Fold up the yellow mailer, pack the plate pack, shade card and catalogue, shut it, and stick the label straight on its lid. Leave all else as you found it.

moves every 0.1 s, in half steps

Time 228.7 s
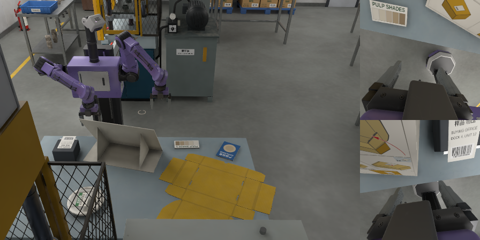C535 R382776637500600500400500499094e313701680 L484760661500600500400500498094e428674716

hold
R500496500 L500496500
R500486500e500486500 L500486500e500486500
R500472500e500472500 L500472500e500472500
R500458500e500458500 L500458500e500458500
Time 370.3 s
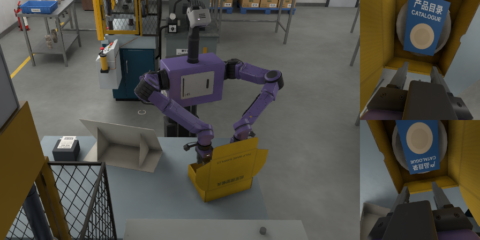C535 R541777551500600499537499407060e473676569 L586778564496600502458496591059e636692624

R478460564515522495500 L494492545514446526460
R500428517525546490500 L493498548515444529460
R517402483535562487500e455486511 L491498548514442531481e548512550
R522392470537566486460e460490511 L492498546514442531500
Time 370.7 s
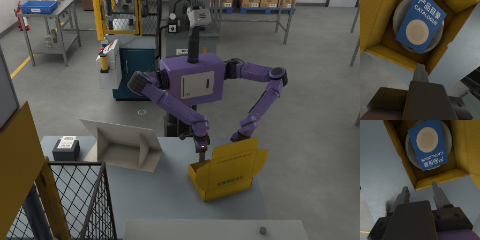C535 R539766558506599510515509402060e465671572 L585777573477597506432480570000e644691632

R523392466538566484460e464492510 L492498544514442531500
R526390465536566483460e471492510 L492498544514444531500
R525390467536568483473 L492496544514444531500
R526388465536568483500 L492494544514444531500
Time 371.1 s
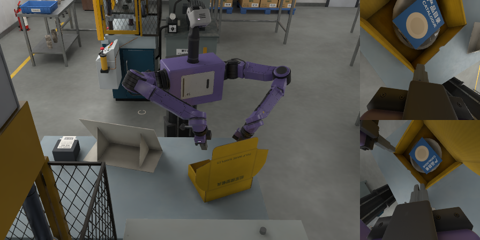C535 R543746552524593527476532408000e459669574 L583777581457590502417460539000e652694642

R525390462536566483500 L494494545514444531500
R525390460536566483500 L495496543514444531500
R525390460536566483500 L495496543514444531500
R525388460536566483500 L495494541515442529500
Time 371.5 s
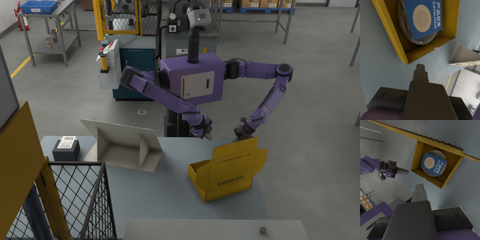C535 R548726545546583532447554435000e456666576 L582776588441581491419442505000e658696656

R523388460536566483500e484486513 L495494541513442528500e524522586
R523396462535562485500e486486514 L497494537513446528500
R514428473523544489500e490490509 L497496526508464520500
R507466486
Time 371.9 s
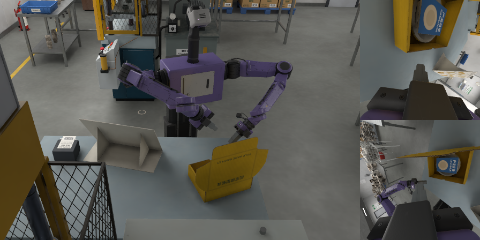C535 R552707538564572527434569471000e454663579 L582775595434571476433430474000e662700670

hold
hold
hold
hold
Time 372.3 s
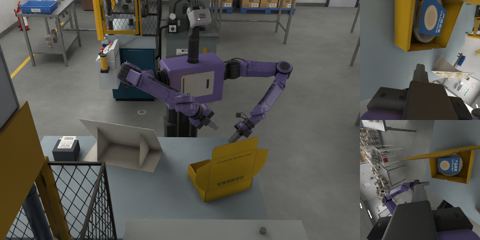C535 R552707537565571526434570474000e454663579 L582775595434571475434429473000e662700671

hold
R500500504 L501500503
hold
hold
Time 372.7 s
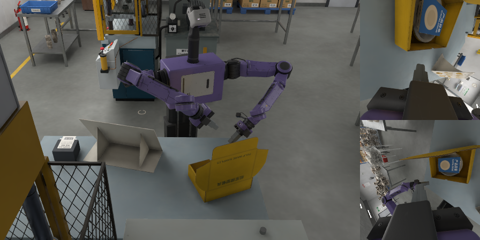C535 R552707538565571526434570473000e453663579 L582775596434571475434429474000e662700671

hold
R508514473 L508510479
R518526445 L515520459
R523534425 L522528440
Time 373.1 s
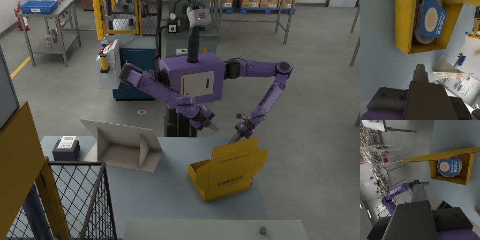C535 R553708534565571526434570473000e457664577 L583776593434571475434429474000e662700668

R525534426 L524530436
R523528438 L523530438
R517522455 L518528445
R510522474 L513526464
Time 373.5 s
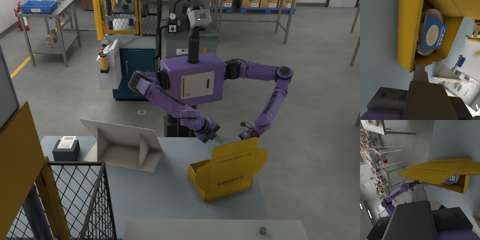C535 R558714522565571526434570473000e467670571 L587782581434571476434429473000e660703659

R503524491 L506526483
R497524508 L501524496
R493520519 L500518500
R486516533500500500500
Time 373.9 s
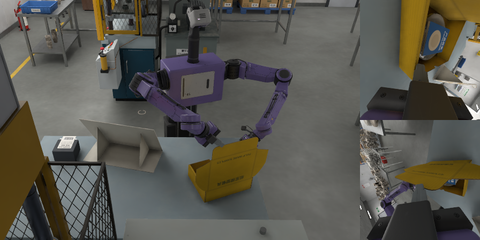C535 R558718522565571526434570473000e467671571 L588786579434571475434429474000e659705657

R483512541 L501510503
R481516544
R481520544
R482526542
